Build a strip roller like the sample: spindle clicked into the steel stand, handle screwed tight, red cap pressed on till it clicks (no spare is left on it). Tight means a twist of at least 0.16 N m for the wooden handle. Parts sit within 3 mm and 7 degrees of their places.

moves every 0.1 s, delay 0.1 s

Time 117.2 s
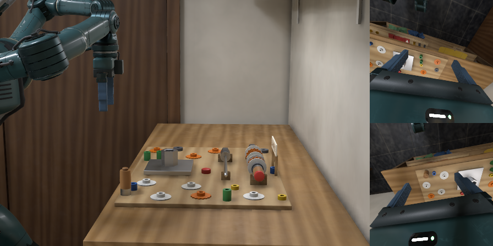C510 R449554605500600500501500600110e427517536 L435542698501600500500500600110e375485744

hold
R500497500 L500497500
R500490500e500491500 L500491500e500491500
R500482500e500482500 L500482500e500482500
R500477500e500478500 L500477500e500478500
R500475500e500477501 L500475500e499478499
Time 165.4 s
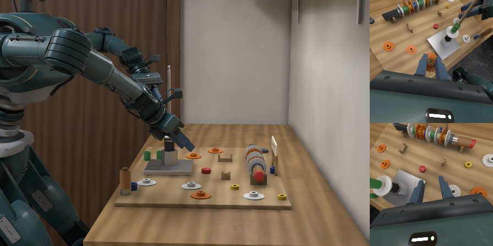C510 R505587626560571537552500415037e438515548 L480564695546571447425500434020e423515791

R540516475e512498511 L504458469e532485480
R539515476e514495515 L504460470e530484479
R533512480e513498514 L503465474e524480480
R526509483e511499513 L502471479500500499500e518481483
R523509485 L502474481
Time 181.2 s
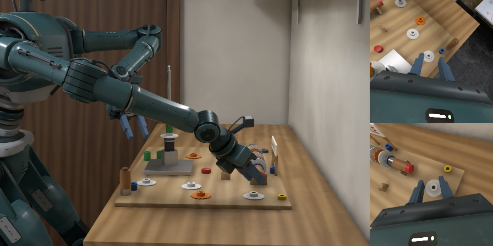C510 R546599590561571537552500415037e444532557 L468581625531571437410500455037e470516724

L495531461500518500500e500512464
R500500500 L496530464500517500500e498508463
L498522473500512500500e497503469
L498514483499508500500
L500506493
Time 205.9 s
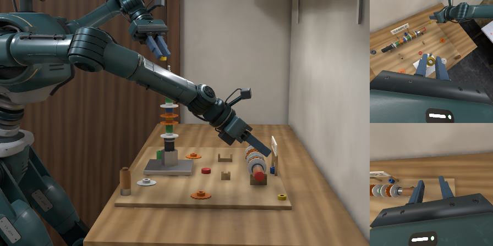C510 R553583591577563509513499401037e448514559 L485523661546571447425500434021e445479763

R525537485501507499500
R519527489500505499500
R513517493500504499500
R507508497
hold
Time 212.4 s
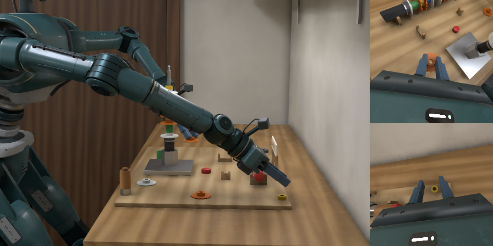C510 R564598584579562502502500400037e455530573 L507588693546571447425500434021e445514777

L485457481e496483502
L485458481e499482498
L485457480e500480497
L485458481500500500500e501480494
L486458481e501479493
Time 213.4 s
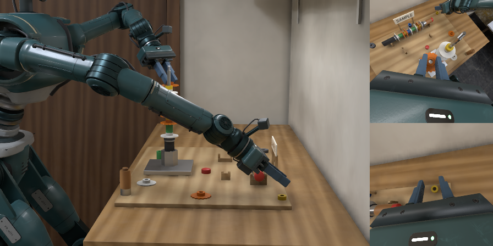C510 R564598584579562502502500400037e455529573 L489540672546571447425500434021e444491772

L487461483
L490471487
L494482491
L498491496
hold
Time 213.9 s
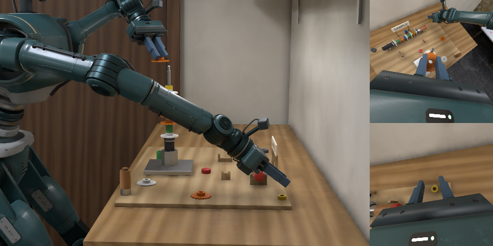C510 R564598584579562502502500400037e455530573 L483523664546571447424500435021e443481766

hold
hold
hold
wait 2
R499505500 L505501493
R499510500 L511501486
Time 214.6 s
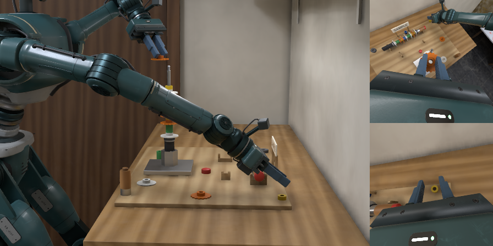C510 R564598584579562502502500400037e455530573 L483522664546571447424500435021e443481766

R500516500 L516502481
R500518500e498518507 L517503481
R499515500 L511508488
R500510499500500499463 L503511496
R501505500 L499512500
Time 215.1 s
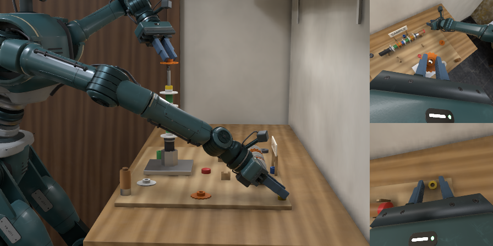C510 R563606584579562502502500400037e454536576 L490525655546571447424500435021e450480758

R500503500 L499515501e501502499
L500526501
L499534500500500500516
L500531500
L500517500
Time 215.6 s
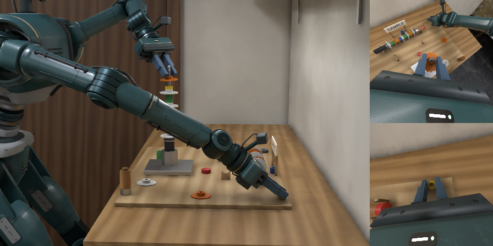C510 R564607584579561502502500400021e454538577 L490538656546571447425499434028e452484757

hold
hold
L500500500
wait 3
R500492500 L495499506
R498483501 L492497513500500500512
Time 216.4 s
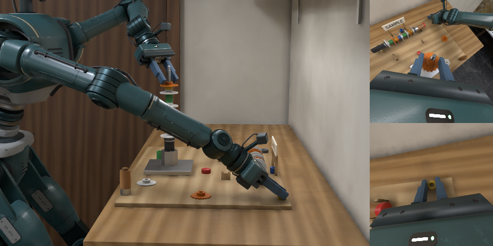C510 R563607584579561502502500400021e454538577 L489541656546571447425500434037e454487757

R492472506500498501500 L499494523500498500500e486499520
R484465514500496501500 L510493530500496500500e483501523
R475464520500494500500 L524492533500494500500e484504522
R470466525500492500500 L536491533500493500500e488505516
R468467527500491500500 L541491534501492500500
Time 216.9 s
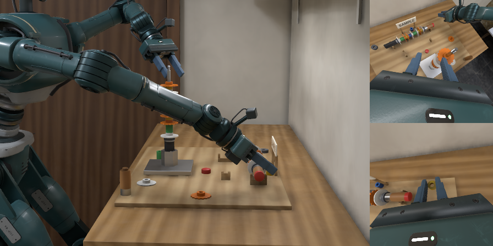C510 R553588592579561508511500401021e448524560 L498536672550571451430499428049e445488769

R468468528500491500500 L540492533501492500500
R468468528501491500500e486478481 L539494532500492500500
R468468528501491501500 L538497530500492499500
R467469527500492501500 L537503528500493499500
R467469527500492501500 L535509524500493500500
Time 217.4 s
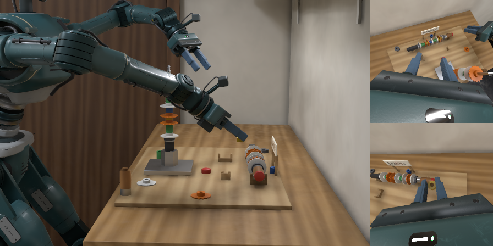C510 R536570608576561521526500404020e439514550 L519534690557571458441500419049e444492773

R467468527500491500500 L535514522501492500500e507504495
R468468527500491500500 L533519520501492500500e509504493
R468468528500491501500 L531525518500492499500e510509493
R468469528500491501500e492480497 L530531516500492499500e513513491
R467469528500491501500e493481498 L529536514500493500500e514513489
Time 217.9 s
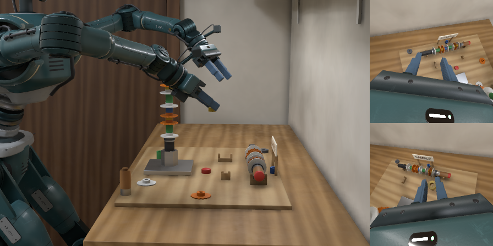C510 R519554621572561532540500408020e435506546 L536544700562571467453500412049e448495770

R467469528500492500500e495482501 L528539511500493500500
R467471529500492500500 L527542510500492499500
R467472530500491501500 L527543509500492499500
R467472531500491501500 L527543510500492500500
R467473532500491500500e501481508 L527543510500493500500
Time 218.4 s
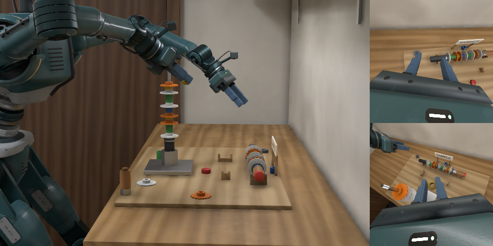C510 R499536639566561544556500417020e432495547 L553569707566572477468500405049e458507760

R467474531500492500500e501480510 L527542509500493499500
R469476529500493500500e501481510 L527543509500492499500
R477482522500494500500 L526543509500492499500
R485488514500496500500 L525539508500493500500
R493494507 L520530506500495500500
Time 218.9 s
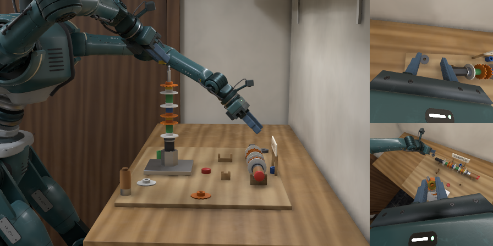C510 R485525652560561551565499424020e432487551 L567591713569571486480500402049e465520748

L513519503500497499500
R500500501500499500500 L506509501500498499500
hold
hold
hold
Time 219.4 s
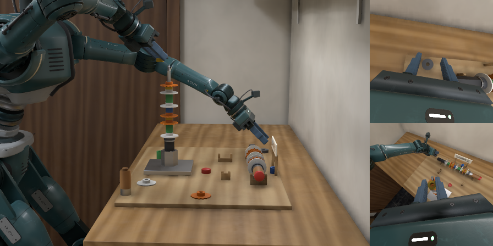C510 R484524653559561552566499425020e433486552 L571598714570571489484500401049e467530739

hold
R505500504
R510500509
R514502512
R513504512
R508508507
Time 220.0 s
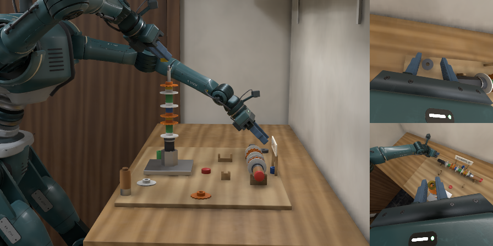C510 R488524656559562552566499425020e436486555 L571598714570571489484500401049e467530739

R503510502
R500511500
R499513500e503504501
R500520500e504507500
R500526500500500500516e507513501
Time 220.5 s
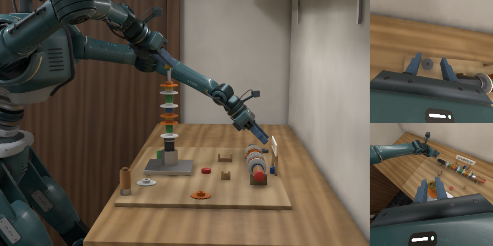C510 R490530658560561552566499425020e439488557 L571598714570571489484500401049e467530739

R500523500e506512500
R499512500
R499505500
hold
hold
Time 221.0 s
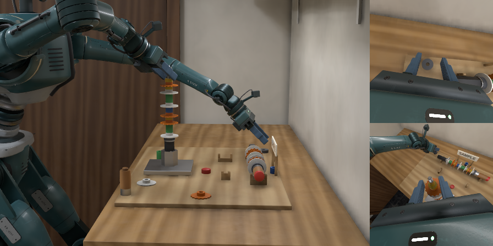C510 R490539658560561552566499425036e442493557 L571598714570571489484500401049e467530739

hold
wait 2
R495499495
R488499488500501500500
R483502479500504501500
R482508472500508501500
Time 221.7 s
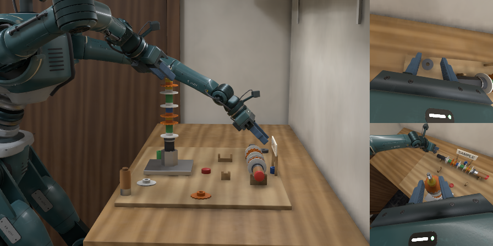C510 R486539654560561551565499424036e438494553 L571598714570571489484500401049e467530739

R484515468500513502500e485509483
R488521469500516502500e491510488
R492527474499517502500e501513496
R495532478499517503500e508516503
R497536482499517503500e514519508
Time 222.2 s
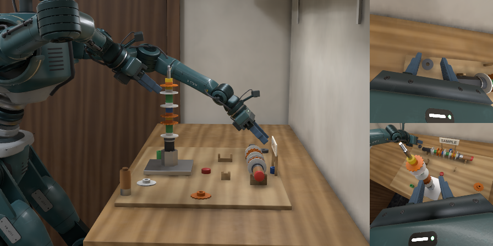C510 R479550638570564533542501409036e435501547 L571598714570571489484500401049e467530739

R497537484499517502500e517522511
R497538486500517502500e518523514
R496539486500517502500
R497538486499517502500
R497539485499518502500
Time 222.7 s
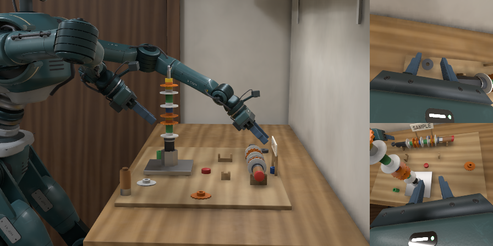C510 R478571630574567509510502401036e444515554 L571598714570571489484500401049e467530739

R496538486499517502500e512527516
R495538486499517502500e510526515
R496537486499517502500e507527514
R496535487500515502500
R497526491500511502500
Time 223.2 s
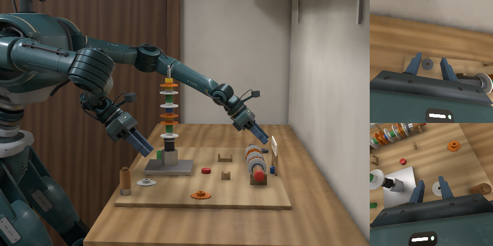C510 R476591623571569486480501402036e448527560 L571598714570571489484500401049e467530739

R498517494500508501500
R499508497
hold
hold
hold
hold
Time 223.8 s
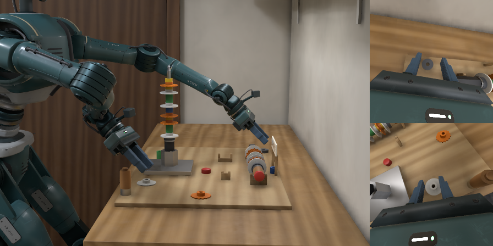C510 R475599620567570478468501405036e448534562 L571598714570571489484500401049e467530739

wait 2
R501508500
R502516499
R501518500
R500515500500500500463
R500509500
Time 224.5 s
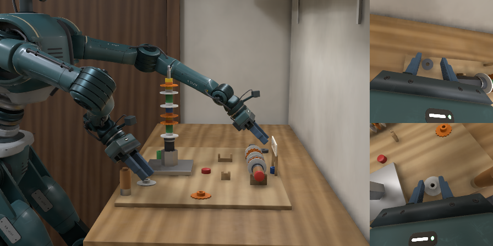C510 R475605620567570478468500405036e447537563 L571598714570571489484500401049e467530739

hold
R500501500
Re502497502
hold
hold
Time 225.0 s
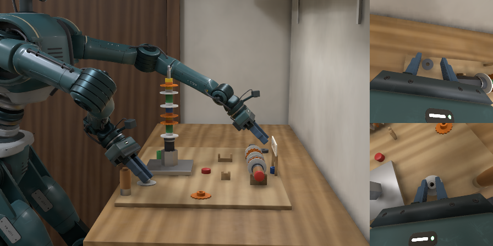C510 R475607620567570478468500405021e448538564 L571598714570571489484500401049e467530739

hold
hold
R500493500
R501483500
R502470503500496500500
R502461507500492500500
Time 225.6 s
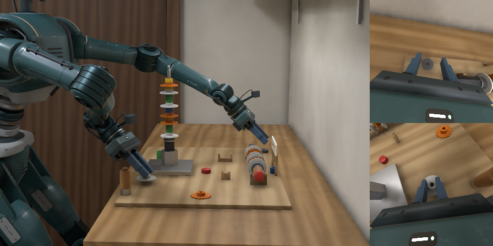C510 R476601620568570478469500405021e448535563 L571598714570571489484500401049e467530739

R503457512500488500500e501469493
R504457515500485500500e499466490
R504456516499483500500e496466489
R504457515500483500500e492467488 Le500500500
R504457516500482500500e489467488
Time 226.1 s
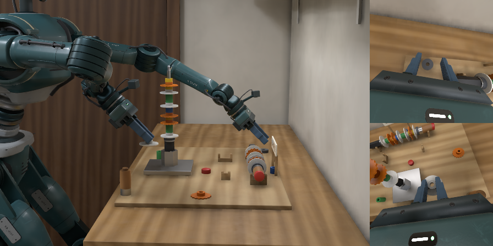C510 R477577627571571497495500400021e447519558 L571598714570571489484500401049e467530739

R504457516500482500500
R503457517500483500500
R503458517500483500500
R504458518500483500500e486474492
R504458519501483500500e487475495
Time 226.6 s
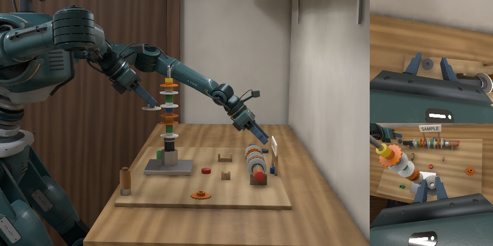C510 R479553636568571520529499404021e440503552 L571598714570571489484500401049e467530739

R504458520501483500500e489479497
R504458520500483500500e492482500
R504460520500483500500e494485501
R503462519500484500500
R502471515500487500500
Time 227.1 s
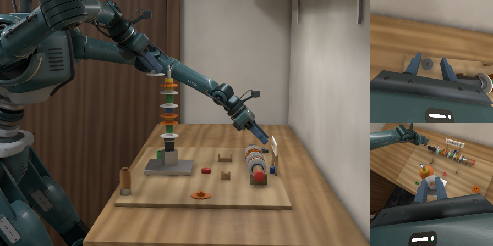C510 R481531647558571541558500418021e435491551 L571598714570571489484500401049e467530739

R502482509500492499500
R501492504501496499500
hold
hold
hold
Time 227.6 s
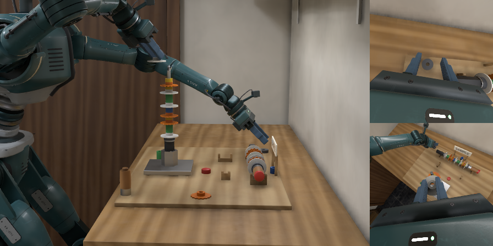C510 R481524651553570547566500425021e435489552 L571598714570571489484500401049e467530739

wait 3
R506500505 L500504501
R512501510 L499509502
R517502515 L499514502
R519502517 L499516502
R514505512 L499514501
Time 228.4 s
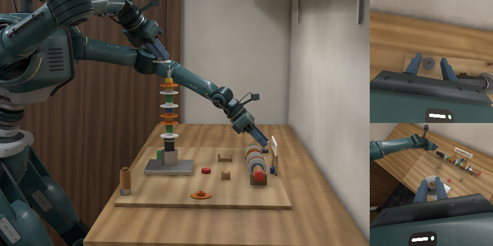C510 R486524655553570547566500425021e439489556 L571601715570571489485500401049e467532739

R506509505 L500509500500500500460
R501510500e501501501 L500505500500500500460
R500512500500500500500 L500502500500500500460
R500517500 L500501500500500500466
R500520500500500500516
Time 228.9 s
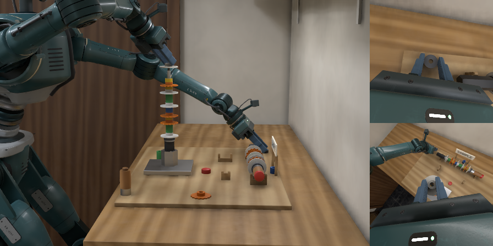C510 R490530658553570547566500425021e443491559 L571606715570571489484500401033e466536736

R500517499
R500512500
R500506500
hold
R500500500
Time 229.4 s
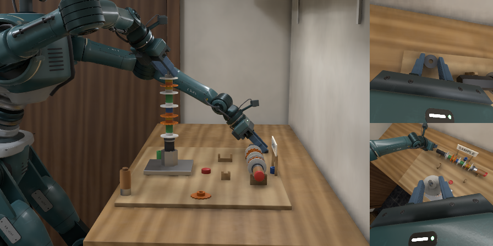C510 R490537658553570547566500425037e444494559 L571606715570571489484500401033e466536736

hold
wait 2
R494499495 L500493500
R487499487500500500508 L499484499
R481502475500499500500 L492471496500502500500
R479508465e470508467 L483465491500504500500
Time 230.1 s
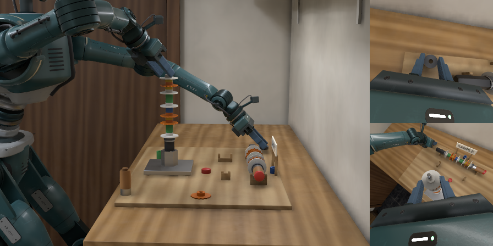C510 R486537654553570547566500425045e441494556 L570601715569571489484500401033e466533738

R480516460500498500500e463514463 L474465486500506500500e494460529
R482522459500497501500 L467467481500508500500
R485530462500496501500 L464469479500508501500
R487535465500496500500 L463469478500508501500
R487536467500497500500 L464469478500509500500
